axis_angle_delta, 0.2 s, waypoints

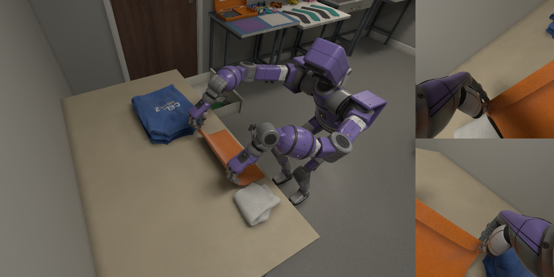R 755 -153 905, 0 0 -100, 100 0 0, 0, tips 15 41 123, 22 55 126, 4 56 126, -12 49 122. L 754 164 906, 0 1 -100, -100 0 0, 0, tips 16 -43 122, 20 -59 125, 3 -55 124, -13 -52 122. Base. Camera 1125 583 1697, -34 -60 -73, -88 48 2

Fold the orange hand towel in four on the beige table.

right position: -0.4 0.0 0.1; rotation: -0.41 0.91 -0.04 0.7; thumb: 0.2 1.7 -0.8; index: -0.2 -1.3 -0.5; middle: 0.0 -0.7 -0.3; ring: 0.0 0.0 0.0
left position: -0.3 0.1 0.1; thumb: 0.1 -1.4 -0.6; index: 0.0 1.2 -0.4; middle: 0.1 0.3 -0.1; ring: 0.0 -0.1 0.0
base: 0.0 -0.1 0.0
